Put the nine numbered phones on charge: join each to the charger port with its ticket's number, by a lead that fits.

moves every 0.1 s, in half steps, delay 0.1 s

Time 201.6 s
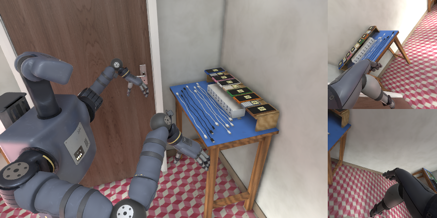C533 R516656401500600500599500485096t515488623i521606624m504606625r487607622l472604602e468628329 L450661551500600500401500515096t515512623i521394624m504394625r487393622l472396602e372661529

hold
R500498500 L500498500
R500492500e500492500 L500492500e500492500
R500482500e500482500 L500482500e500482500
R500474500e500474500 L500474500e500474500
R498468500e500468500 L498468500e498468500
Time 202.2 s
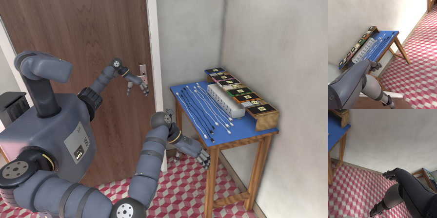C533 R516654401500600500599500485096t515488623i521606624m504606625r487607622l472604602e468625329 L450658551500600500401500515096t515512623i521394624m504394625r487393622l472396602e372657529

R498460500e500462500 L498460500e500462500
R500452500e500456500 L500452498e502456502
R500448500e500452500 L500448498e503454505
R500454500e500456500 L500454500e502458502
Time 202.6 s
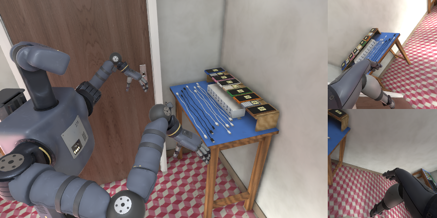C533 R516644401500600500599500485096t515488623i521606624m504606625r487607622l472604602e468616329 L450649551500600500401500515096t515512623i521394624m504394625r487393622l472396602e372649529

R500460500e500460500 L500460500e500460500
R500462500e500460500 L500462500e500460498
R500456500e500456500 L500456500e500456500
R500454498e500456500 L500454500e500456500
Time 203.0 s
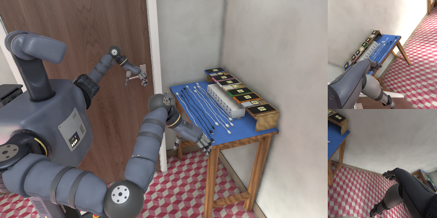C533 R516635401500600500599500485096t515488623i521606624m504606625r487607622l472604602e468607330 L450640551500600500401500515096t515512623i521394624m504394625r487393622l472396602e372640529

R498454498e500456500 L500454500e500456500
R498458500e500458500 L498458500e498458498
R500458500e500456500 L500458500e498456500
R500460500e500458500 L500458500e500458500
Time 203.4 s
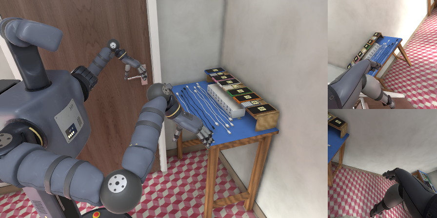C533 R516626401500600500599500485096t515488623i521606624m504606625r487607622l472604602e468597330 L450630551500600500401500515096t515512623i521394624m504394625r487393622l472396602e372630529

R500456500e500456500 L500456500e502458500
R500458500e500458500 L500458500e500458500
R500458500e500458500 L500460498e498458500
R500458500e500458500 L498458498e500458500
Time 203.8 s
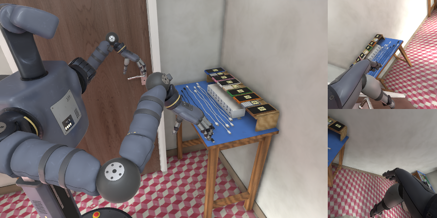C533 R516618401500600500599500485096t515488623i521606624m504606625r487607622l472604602e468590330 L450622551500600500401500515096t515512623i521394624m504394625r487393622l472396602e372623529

R500458498e500458500 L498458500e500458500
R500460498e500460500 L500458500e500460500
R500458500e500460500 L500458500e500460500
R500458500e500460500 L500460500e500460500
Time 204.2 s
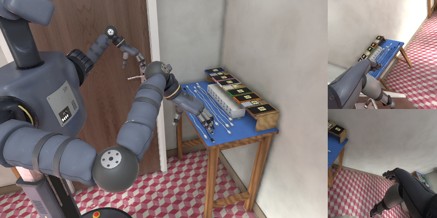C533 R516608401500600500599500485096t515488623i521606624m504606625r487607622l472604602e468579330 L450612551500600500401500515096t515512623i521394624m504394625r487393622l472396602e372612529

R498462500e500460500 L500462500e500460500
R498462500e500460500 L500462500e500460500
R500460500e500460500 L500458500e500460500
R500458500e500460500 L500460500e500460500
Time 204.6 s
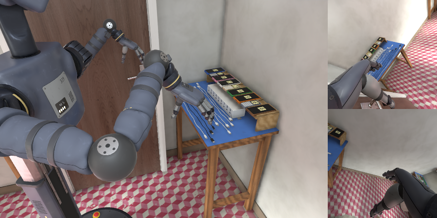C533 R516601401500600500599500485096t515488623i521606624m504606625r487607622l472604602e468573329 L450605551500600500401500515096t515512623i521394624m504394625r487393622l472396602e372606529

R500462500e500462500 L500462498e500462498
R500458500e500458500 L500458498e500458500
R500458500e500458500 L500456500e500456500
R500454500e500456500 L498454500e500456500
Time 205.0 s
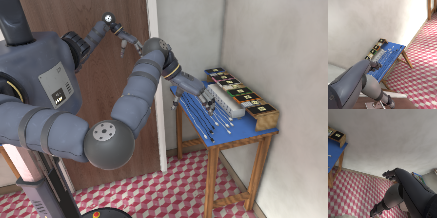C533 R516591401500600500599500485096t515488623i521606624m504606625r487607622l472604602e468562330 L450595551500600500401500515096t515512623i521394624m504394625r487393622l472396602e372595529

R498458500e500458500 L498458500e500458500
R498462498e500460498 L500462500e498460498
R500470498e498466498 L500472500e495462495
R500480500e498476500 L500480500e497474495
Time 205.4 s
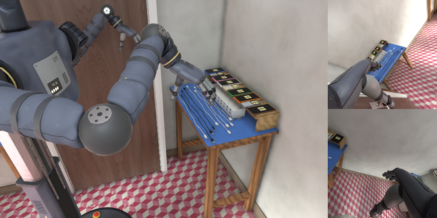C533 R516582401500600500599500485096t515488623i521606624m504606625r487607622l472604602e468554329 L450587551500600500401500515096t515512623i521394624m504394625r487393622l472396602e372586529

R500490500e500488500 L500488498e498486498
Le500496500
L500498500
hold
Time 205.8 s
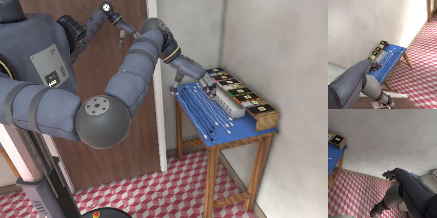C533 R516580401500600500599500485096t515488623i521606624m504606625r487607622l472604602e468552329 L450585551500600500401500515096t515512623i521394624m504394625r487393622l472396602e372585528

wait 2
Li499500500m500504500
Li498500500m500524497r500516501l500505502
Li496500500m501550480r500543492l502529507
Li495500500m502554456r502562465l506557491
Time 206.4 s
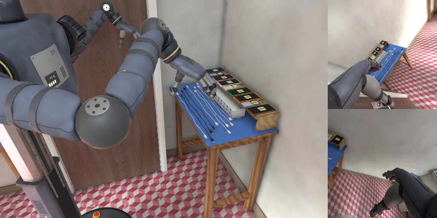C533 R516580401500600500599500485096t515488623i521606624m504606625r487607622l472604602e468552329 L450585551500600500401500515095t515512623i520394624m504411624r487404623l472400604e372585528

Lm502533457r503547448l507557463
Lm501511475l504531455
Lm500502493r501503481l501507468
Lm500501495l500500490
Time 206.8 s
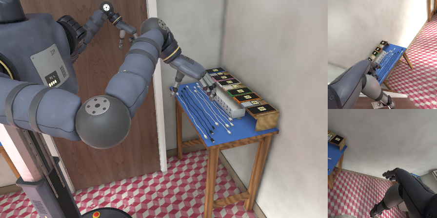C533 R516580401500600500599500485096t515488623i521606624m504606625r487607622l472604602e468552329 L450585551500600500401500515071t515512623i515396624m506456579r490461571l478462567e372585528

L500498500t500498501i500502501r500499496l501500495
L500488500t500490501i500511501
L500474500t500488501i500512501
L500476500t500487501i500512496
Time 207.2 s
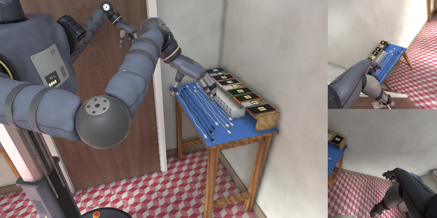C533 R516580401500600500599500485096t515488623i521606624m504606625r487607622l472604602e468552329 L450583551500600500401500515062t515508624i515404626m506456574r490460567l479461560e373584530

Li500510489
Li501512483
Lt500499497i501510487
Lt500495493i501510493
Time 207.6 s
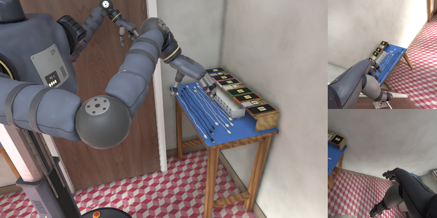C533 R516580401500600500599500485096t515488623i521606624m504606625r487607622l472604602e468552329 L450581551500600500401500515044t515496625i516419615m506456574r490460566l479461559e373583530

Lt500490485i501510498
R498502502502500500500 Lt501490484
R494508507507500504500 Lt501491488i501505500
R489514512512502509500e498508498 Lt501490495i501504500
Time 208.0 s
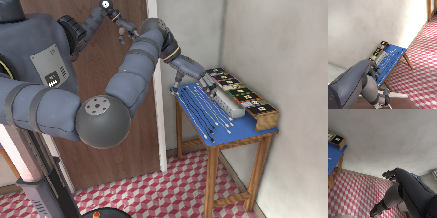C533 R516580401500600500599500485096t515488623i521606624m504606625r487607622l472604602e468552329 L450581551500600500401500515027t516486611i517431608m506456574r490460566l479461559e373583530

R482520518519502515500e497510495 Lt501490498i500503500
R476526523525504518500e495516493 Lt500495500
R469530530530506523500e493526492 Lt500493498i501510496m500500498r500500498l500500499
R461532536537508529500e490532488 Lt500499500i500501500m501500500r500500499l500500501
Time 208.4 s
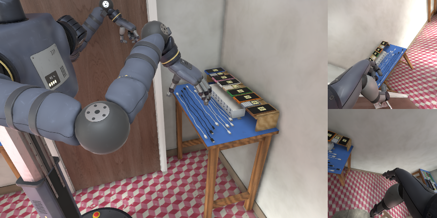C533 R511585406489598516598514484096t515488623i521606624m504606625r487607622l472604602e467557328 L450581551500600500401500515014t517475606i518435608m506456574r490460566l479461559e373583530

R454528541542510534500e488534487 Lt501497500m500500501l500500501
R449526546546514541500e487538487 Lt500501501r500500501
R442518549551518546500e485540486 Lt501498500
R440510550554522553500e481544484 Lt500499500i500499500
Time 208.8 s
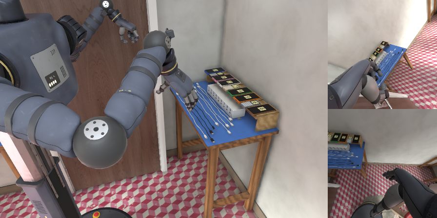C533 R500591417467582547588544485096t515488623i521606624m504606625r487607622l472604602e464565325 L450581551500600500401500515011t517472606i518436608m506456574r490460566l479461560e373583530

R438496550556526562500e477548483
R440484548557530568500e475550484
R446470541557534576500e471552483
R455458535557536584500e467554482
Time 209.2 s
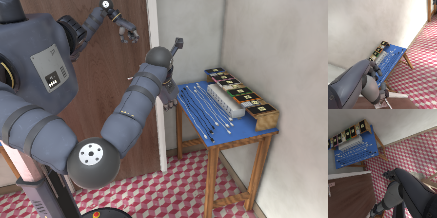C533 R487587429453536580556583496096t515488623i521606624m504606625r487607622l472604602e459575322 L450581551500600500401500515010t518471606i518435608m506456575r490460566l479461560e373583530

R468448524555538592500e463554482
R483442511556538600500e457556480
R502438498554538608500e453556481
R522436484557536613500e448558484
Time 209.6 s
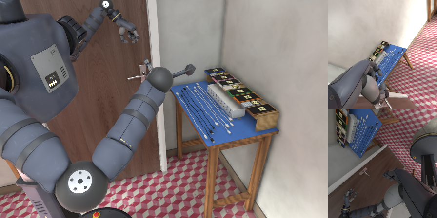C533 R482574434476472593493596527096t515488623i521606624m504606625r487607622l472604602e450586318 L450581551500600500401500515010t518471606i518435608m506456575r490460566l479461560e373583530

R544430467564536617500e441562489
R570424444573540613500e433572497
R590428416580544602500e426576510
R601448387580550591500
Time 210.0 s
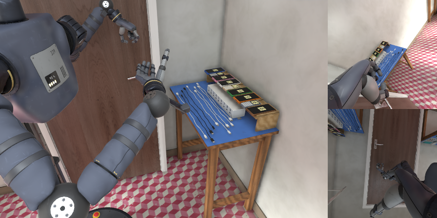C533 R493559427532439573446551567096t515488623i521606624m504606625r487607622l472604602e441596316 L450581551500600500401500515010t518471606i518435608m506456575r490460566l479461560e373583530

R600478362578552585500
R592518344574552584500 L498500498
R576560334569548585500
R554596332565546584500
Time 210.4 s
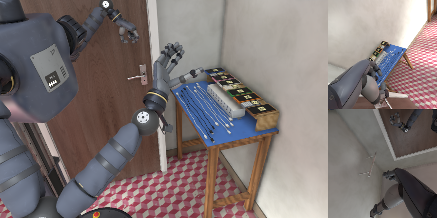C533 R518556393591461511474466590096t515488623i521606624m504606625r487607622l472604602e419614321 L450581551500600500401500515010t518471606i518435608m506456575r490460566l479461560e373583530

R528624336561544583500e401546529
R499640346556542580500e400538533
R471650362551538577500e400530535
R445652377545536573500e402522536
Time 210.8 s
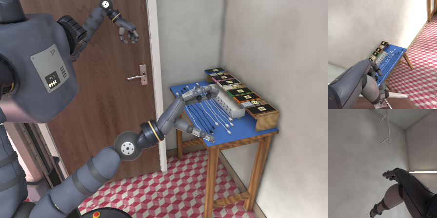C533 R523585358595523478532432566096t515488623i521606624m504606625r487607622l472604602e398621326 L450581550500600500401500515010t518471606i518435608m506456575r490460566l479461560e373583530

R423648393540534570500e406516535
R405638409536530567500e411510533
R394626425533526563500e415502530
R388612440532524558500e422496530
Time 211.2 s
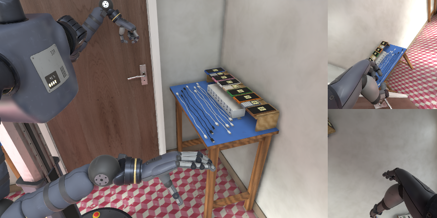C533 R505617337565572475575444535096t515488623i521606624m504606625r487607622l472604602e379623332 L450581551500600500401500515010t518471606i518435608m506456575r490460566l479461560e373583530

R386598452529522554500e428494527
R385582464524518548500e434492522
R389566473521514544500e440488520
R398552479518512539500e449486517
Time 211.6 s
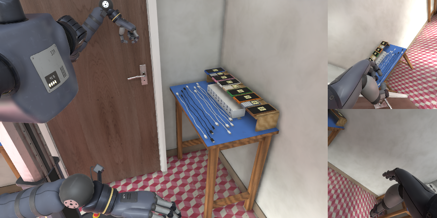C533 R479638328530594486595471513096t515488623i521606624m504606625r487607622l472604602e364620336 L450581551500600500401500515010t518471606i518435608m506456575r490460566l479461560e373583530

R411540486517510534500e458488515
R422532491514508528500e464488513
R436522494511506523500e471490510
R452514495506504518500e478492505
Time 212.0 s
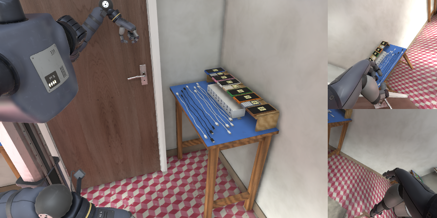C533 R462646326510599496599491505096t515488623i521606624m504606625r487607622l472604602e358618338 L450581551500600500401500515010t518471606i518435608m506456575r490460566l479461560e373583530

R468508497506504511500e487494503
R482506498503502507500e491496502
Re498500500
hold
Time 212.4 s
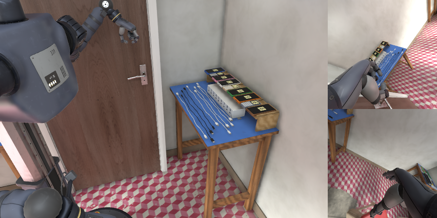C533 R454648326500600500600500502096t515488623i521606624m504606625r487607622l472604602e354617339 L450581551500600500401500515010t518471606i518435608m506456575r490460566l479461560e373583530

hold
hold
hold
L500504502500498502500
L497516503497492505500
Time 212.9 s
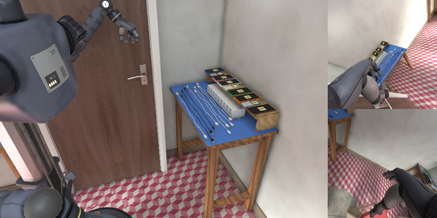C533 R454648326500600500600500502096t515488623i521606624m504606625r487607622l472604602e354617339 L450581551500600500401500514010t518471606i518435608m506456575r490460566l479461560e373583530

L497532505494486509500e500512492
L494548507491480512500e501520488
L490564508490472518500e500524484
L487580505489466524500e496526481
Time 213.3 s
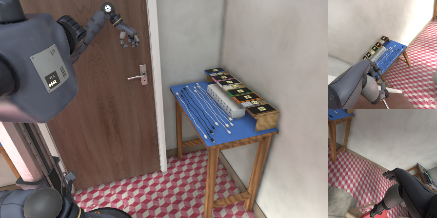C533 R454648326500600500600500502096t515488623i521606624m504606625r487607622l472604602e354617339 L448589552493600494400493503010t517471606i518435608m506456575r490460566l479461560e373585529

L485594503488460528500e497530475
L482606496487456532500e498536471
L480618489488452534500e500540465
L478626479490448537500e500544461
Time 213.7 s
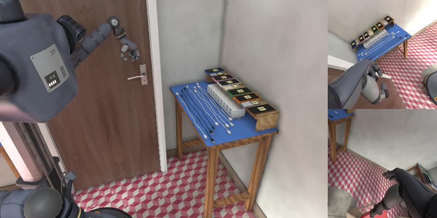C533 R454648326500600500600500502096t515488623i521606624m504606625r487607622l472604602e354617339 L443613551473594477410467471010t517471606i518435608m506456575r490460566l479461560e372594522

L476632468493448539500e504546456
L477634456497448540500e506550452
L478632442503448542500e510550447
L483628431509450541500e511550443
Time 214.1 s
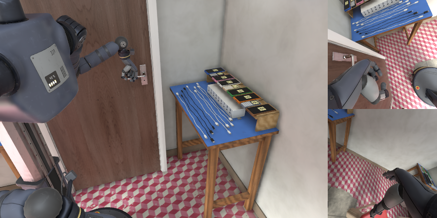C533 R454648326500600500600500502096t515488623i521606624m504606625r487607622l472604602e354617339 L439638543460584463436445446010t517471606i518435608m506456575r490460566l479461560e373602515

L487622419514454538500e513548439
L493612410521460533500e516546436
L501600402526464528500
L510584398532468523500
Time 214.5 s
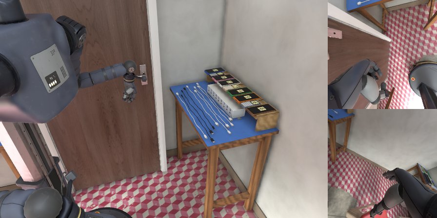C533 R454648326500600500600500502096t515488623i521606624m504606625r487607622l472604602e354617339 L436663525452577457473441424010t517471606i518435608m506456575r490460566l479461560e376612502

L519570394535474516500
L530552392538480506500
L538536392539482498500e528526430
L544522393541486491500e529522435
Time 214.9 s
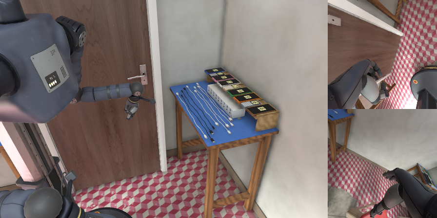C533 R454648326500600500600500502096t515488623i521606624m504606625r487607622l472604602e354617339 L442677500453583471494464407010t517471606i518435608m506456575r490460566l479461560e383621483

L550508394538488484500e526518436
L553492399536490477500e526516438
L554480405531492472500e525512442
L551474409527494471500e522508447
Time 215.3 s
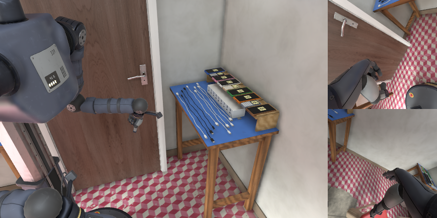C533 R454648326500600500600500502096t515488623i521606624m504606625r487607622l472604602e354617339 L454677479468594492498491400010t517471606i518435608m506456575r490460566l479461560e389625470

L548468414523494470500e521504451
L542466423519494469500e518502455
L536468432512496472500e513500462
L529470443510496475500e511500468
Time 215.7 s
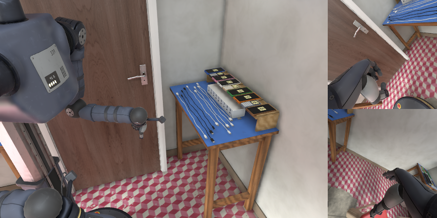C533 R454648326500600500600500502096t515488623i521606624m504606625r487607622l472604602e354617339 L464670463489599505502505400010t517471606i518435608m506456575r490460566l479461560e393625460

L522476458506496481500
L514482472503498486500
L507490485502500492500
hold
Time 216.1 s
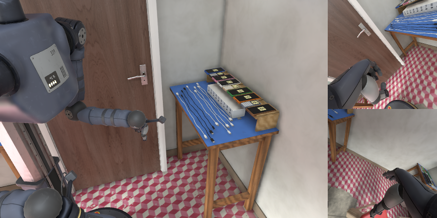C533 R454648326500600500600500502096t515488623i521606624m504606625r487607622l472604602e354617339 L468666456499600509504509400010t517471606i518435608m506456575r490460566l479461560e394625457

hold
hold
hold
L500500500 B501500500
B505500500
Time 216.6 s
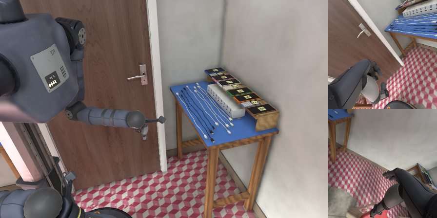C533 R454648326500600500600500502096t515488623i521606624m504606625r487607622l472604602e354617339 L468666456500600509504509400010t517471606i518435608m506456575r490460566l479461560e394625456

R500500500 B512500500
B520500500
B527500500
B534500500
